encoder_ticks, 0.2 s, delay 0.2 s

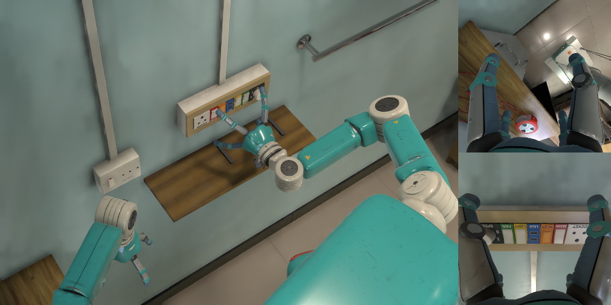R joints 50 56 -72 122 -29 -88 53, 543 -268 201, 98 -20 3, 13 70 70, 126, tips 0 -93 109, 91 0 111, 0 93 110, -92 0 110. L joints 77 47 -73 95 -93 85 -27, 477 175 109, 0 0 -100, 0 -100 0, 126, tips 0 73 123, 73 0 123, 0 -73 123, -73 0 123. Torso joints 513. Base. Camera -76 517 1431, 37 -45 -81, -73 -68 5
2612,2681,1228,3436,1713,1043,2654,126,0,-93,109,91,0,111,0,93,110,-92,0,110,2924,2579,1213,3129,988,3019,1745,126,0,73,123,73,0,123,0,-73,123,-73,0,123,513,0,0,2048

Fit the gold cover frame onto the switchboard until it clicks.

2598,2679,1225,3473,1697,1010,2639,126,0,-92,110,93,0,111,0,93,110,-93,0,110,2925,2580,1213,3130,988,3019,1745,126,0,73,123,73,0,123,0,-73,123,-73,0,123,513,0,0,2048
